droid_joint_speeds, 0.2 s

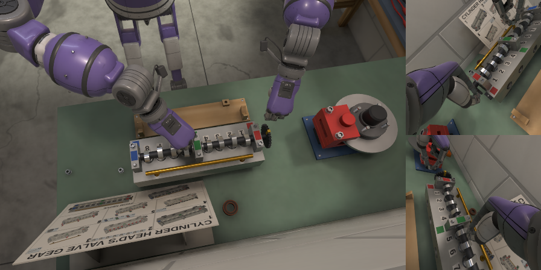R joints 118 16 -103 77 86 -46 23, 594 59 185, -1 -1 -100, 73 68 -1, 2, tips 15 33 124, 17 56 126, 7 45 63, -10 42 56. L joints 110 69 -93 95 87 -49 4, 548 320 166, 0 1 -100, -92 40 1, 2, tips 15 -34 125, 16 -57 126, 6 -45 62, -10 -42 56. Torso joints 470. Base. Camera 843 51 868, -35 9 -93, 19 98 3

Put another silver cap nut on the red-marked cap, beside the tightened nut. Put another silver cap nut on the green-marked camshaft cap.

[-0.33, -0.59, 0.35, -1.16, 0.59, -0.12, -1.33, 1.00, 0.000, 0.000, 0.000, 0.000, 0.000, 0.000, 0.000, 0.000, 0.000, 0.000, 0.000, 0.000, 0.01, -0.35, 0.07, -0.13, -0.06, -0.07, 0.12, 1.00, 0.000, 0.000, 0.000, 0.000, 0.000, 0.000, 0.000, 0.000, 0.000, 0.000, 0.000, 0.000, 0.001, 0.000, 0.000, 0.00]
